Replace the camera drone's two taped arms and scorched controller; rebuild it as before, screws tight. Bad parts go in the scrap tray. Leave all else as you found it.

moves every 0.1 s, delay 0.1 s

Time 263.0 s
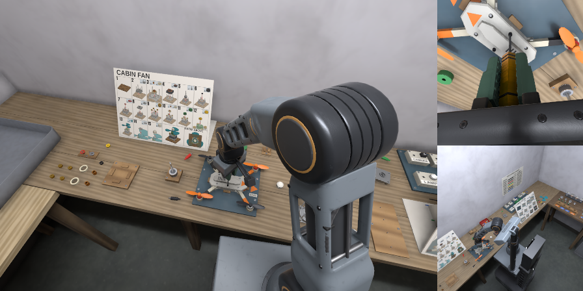C552 R510656341499600501433500426016e533544288 E508552

R500500500500441499500
R500500500500441500500
R500500500500441500500
R500500500500441500500
R500500500500441500500
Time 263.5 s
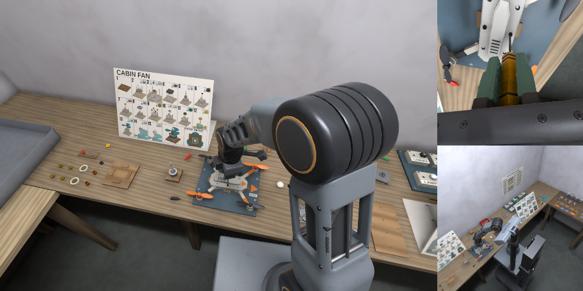C552 R510656341499600501535501406016e533544288 E508552

R500500499500441499500
R500500500500440499500
R500499500500440500500
R500499500500441500500
R501500500500441500500
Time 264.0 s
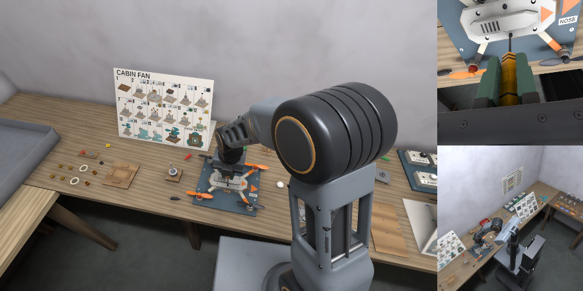C552 R510656341500600501599500489016e533544288 E508552

R501500500500441500500
R501500500500441500500
R501500500500440500500
R500500500500440499500
R500500500500441499500
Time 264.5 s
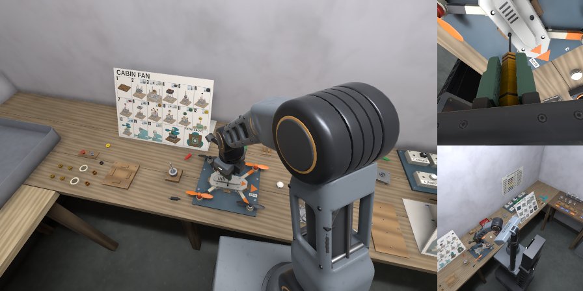C552 R511656341499600501554500584016e533544288 E508552

R500500500500441500500
R500500500500440500500
R500499500500440500500
R500499500500441500500
R501500500500441500500
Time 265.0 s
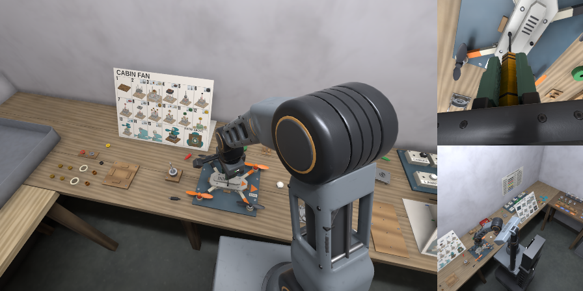C552 R511656341500600501449499586016e533544288 E508552

R501501501500445500500
R500503500500465500500
R500504500
R500503500500498500500
hold
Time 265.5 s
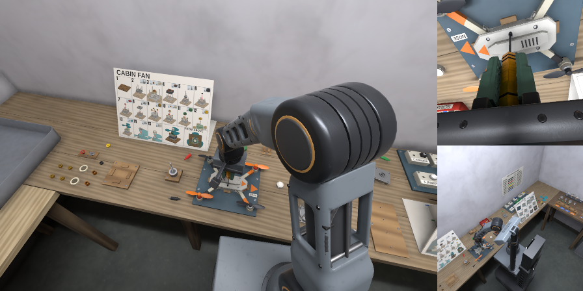C552 R511657341500600501404499528016e533544289 E508552

hold
R499500499
R499499499
hold
hold
